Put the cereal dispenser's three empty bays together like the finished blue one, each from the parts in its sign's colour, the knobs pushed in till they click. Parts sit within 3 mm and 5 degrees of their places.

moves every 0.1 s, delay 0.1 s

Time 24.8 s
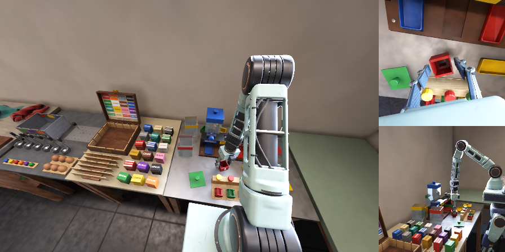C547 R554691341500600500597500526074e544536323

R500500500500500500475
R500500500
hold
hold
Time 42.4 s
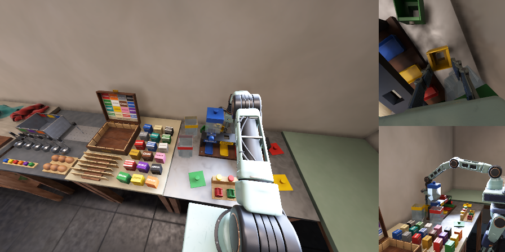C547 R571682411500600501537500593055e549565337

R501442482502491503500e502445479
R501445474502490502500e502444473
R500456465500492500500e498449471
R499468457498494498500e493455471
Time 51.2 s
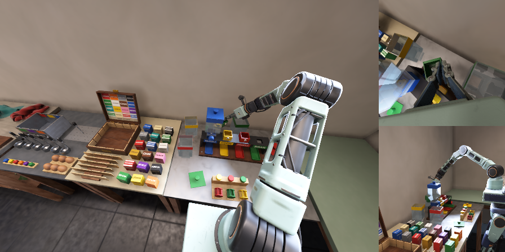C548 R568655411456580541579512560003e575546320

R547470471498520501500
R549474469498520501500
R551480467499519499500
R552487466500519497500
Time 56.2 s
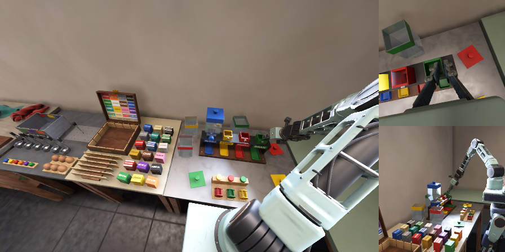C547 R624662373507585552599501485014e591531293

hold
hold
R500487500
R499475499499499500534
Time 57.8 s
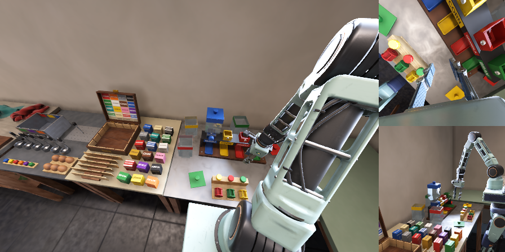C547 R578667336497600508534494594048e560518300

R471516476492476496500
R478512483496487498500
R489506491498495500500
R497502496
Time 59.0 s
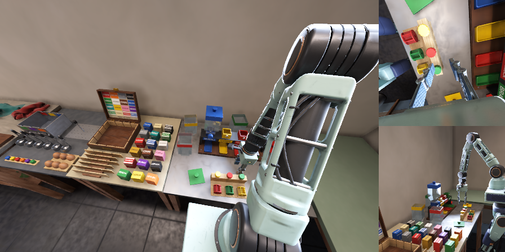C548 R569673328500600499509501600048e554519307

B454479502
B458481501
B469486501
B484492501
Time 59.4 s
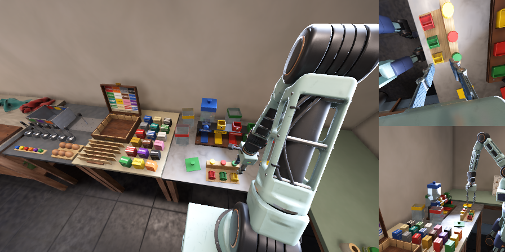C547 R569672328500600499509501600048e554519308

hold
hold
hold
hold
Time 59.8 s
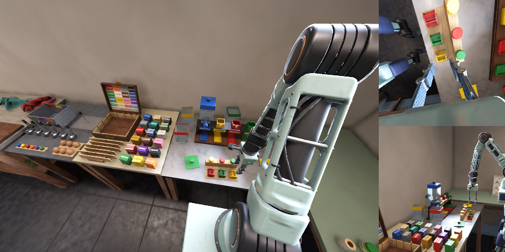C548 R569673328500600499509501600048e554519305

hold
R500502500
R500511499
R500520499
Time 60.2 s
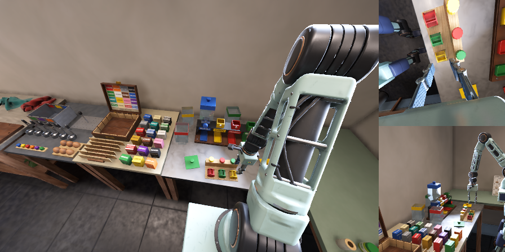C547 R569674328500600499509501600048e554519305

R500522500
R501519499
R500512499
hold
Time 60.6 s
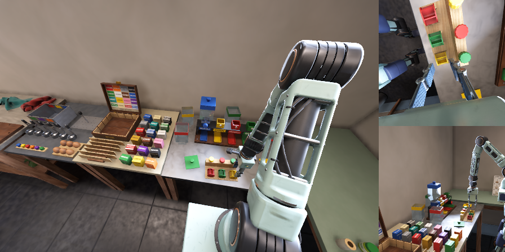C547 R569683327500600499509501600048e559527312

hold
hold
hold
R499508500
R498516499501501500500
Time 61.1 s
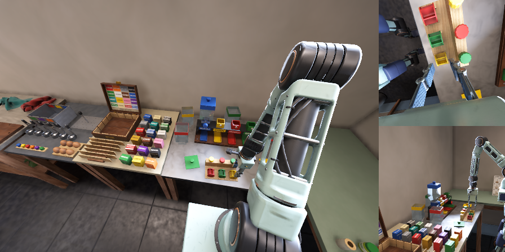C547 R569683327500600499509501600048e559527312

R499519500
R500516500500500500500
R500509500
hold
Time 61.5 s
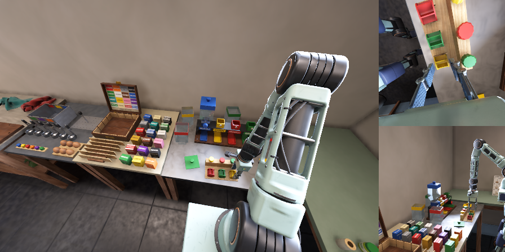C547 R568690327500600500510500599048e563533316

R500500500
R500500500500500500485
hold
hold
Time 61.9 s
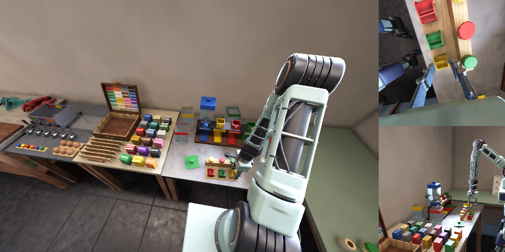C547 R568691327500600500510500600046e563534317

hold
hold
hold
R500500500500500500492
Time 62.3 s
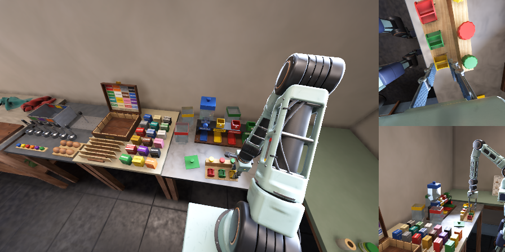C547 R568691327500600500510500600039e563534317

hold
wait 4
R500500501
hold
hold
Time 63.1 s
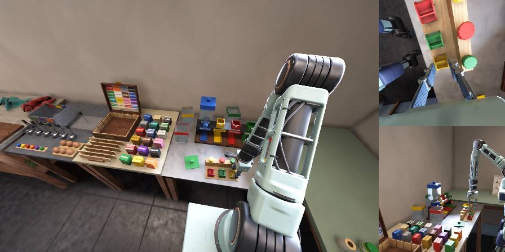C547 R568691328500600500510500600039e563534317

hold
R499484500
R499466502
R495453509497501502500
R492447520495501504500e468469475
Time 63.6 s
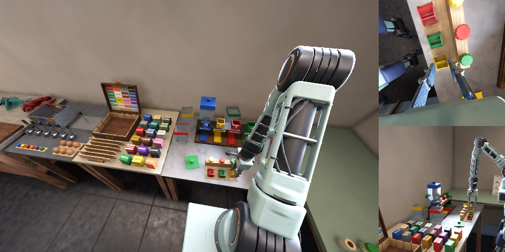C547 R568681328499600499510501599039e556523309

R491453535495501504500
R490461548496501503500
R491470555
R493475560500500501500
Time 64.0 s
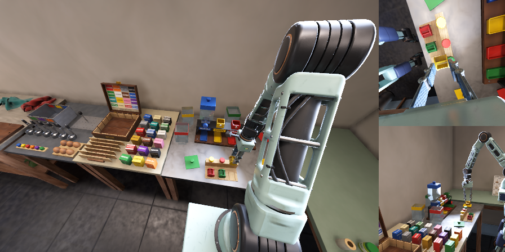C547 R565663342495600493511507599039e548518306

R494479560502501500500
R494479562
R493480560502501499500
R492479561502501499500e491519521
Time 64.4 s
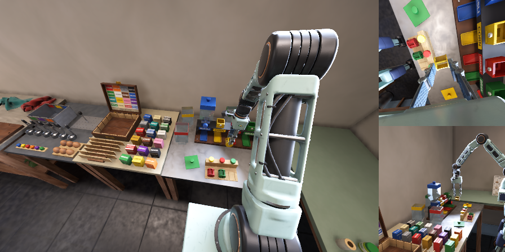C547 R562651372495600494513507599039e544525314

R493480560503501499500e491522522
R493480560503501498500
R493484557503501497500
R494488553504502497500
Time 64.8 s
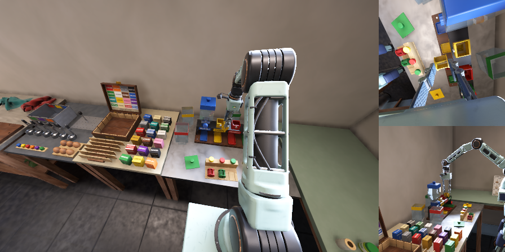C547 R559643395497600496514505599039e541534322

R497499537
R499509520502500499500
R500514507502500499500
R500514502
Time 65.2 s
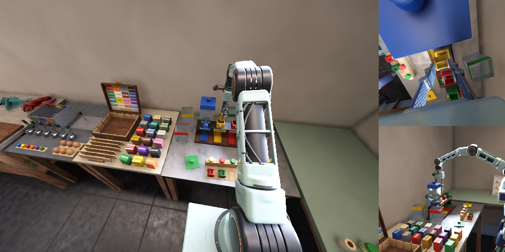C547 R557644411500600499516501599039e540546330

R500508500
hold
R500500500
hold
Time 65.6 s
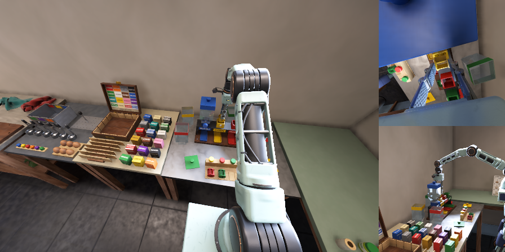C547 R557646412500600500516500599039e540547331

hold
R500501500
R500503499
R500505500
R500505500
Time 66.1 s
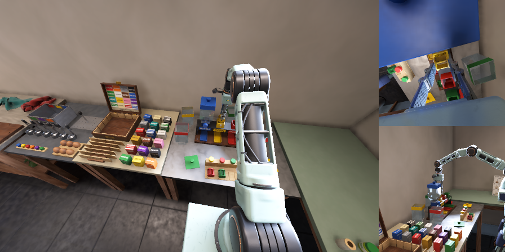C547 R557647412500600500516500599039e540547331

R500505500
R500505500500500501500
R500505500
R501505500
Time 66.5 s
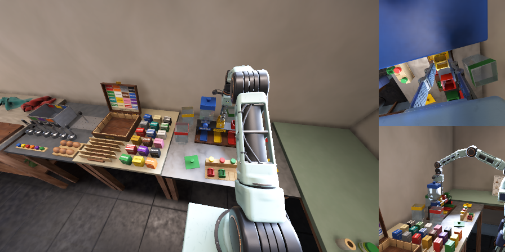C547 R557650412500600500516500599039e541548331

R500505500
R500504500
R500504500
R500505500
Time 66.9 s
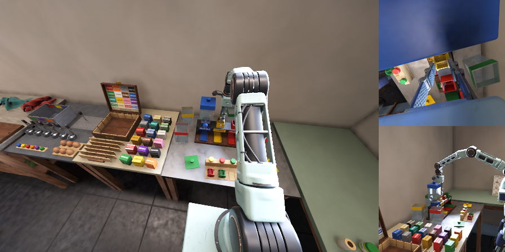C547 R557652412500600500516500599039e541549332

R500505500
R500505500
R500505500
R500505500
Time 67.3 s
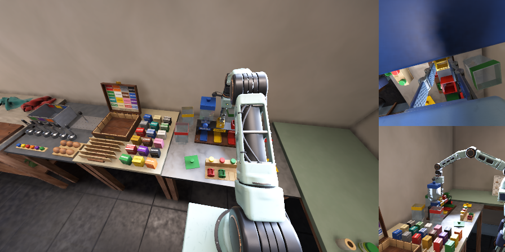C547 R557654412500600500516500599039e541550332

R500505500
R500505500
R500505500
R500505500
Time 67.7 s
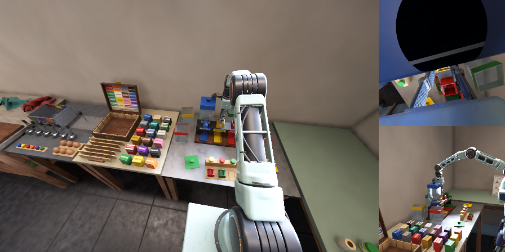C547 R557656412500600500516500599039e541551333

R501504500
hold
hold
hold
R500500500500500499510
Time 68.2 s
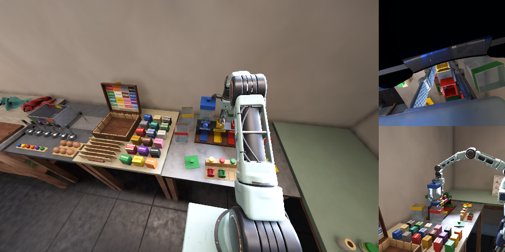C547 R557658412500600500516500599039e541552333

hold
R499500500500500500500
hold
R500500500
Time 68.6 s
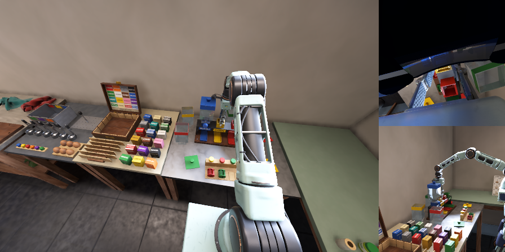C547 R557658412500600500516500599050e541552333

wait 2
R500490499
R500480497500500501503
R498480484501500503500
R497488467502501504500
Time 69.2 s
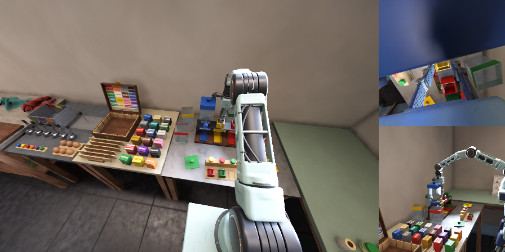C547 R557652410499600500516500599053e542545330

R494496454503501505500e500457471
R490503447502500505500
R487512445500499502500
R485518444498499500500
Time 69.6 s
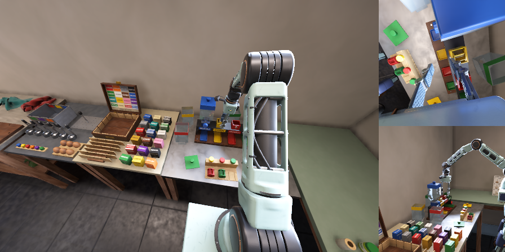C547 R555651393493600504517497599053e542531320

R483522447497499499500
R483523448497498498500
R483523448497498498500
R483523449498498498500
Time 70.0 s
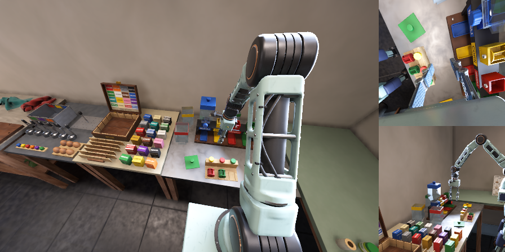C547 R546661366494600502514499599053e538522311

R482523450499498498500
R482522448499498498500
R482521450499498498500
R484521454499498498500
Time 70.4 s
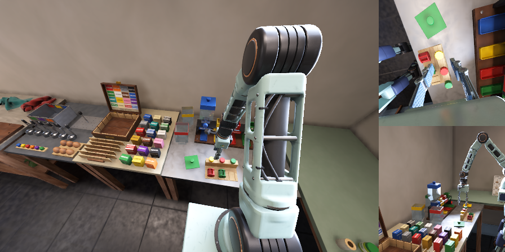C547 R538671344498600501511499599053e535520309

R488520465498499498500
R493518479499499499500
R497517490
R499514497499500500500
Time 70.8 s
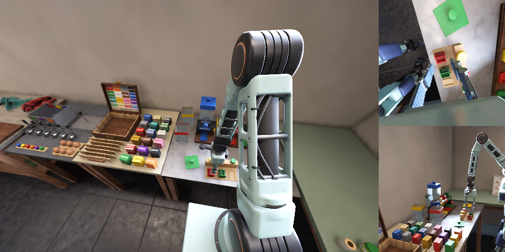C547 R534680330500600500509500600053e532524314

R500508501
hold
hold
hold
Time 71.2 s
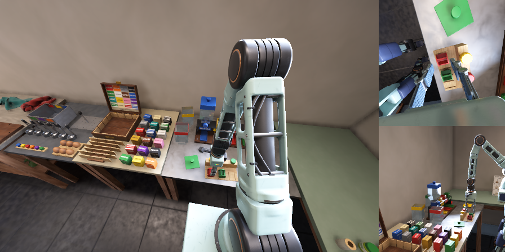C547 R534683330500600499509501600053e532526315

hold
R500508501
R500516502
R500519501
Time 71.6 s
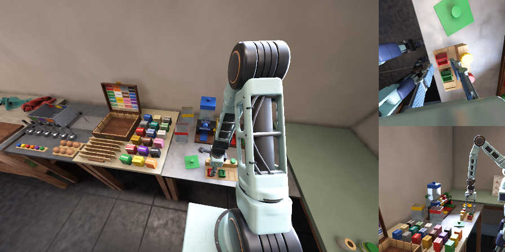C547 R534686331500600499509501600053e533529318

R500516500
R500510500
hold
hold
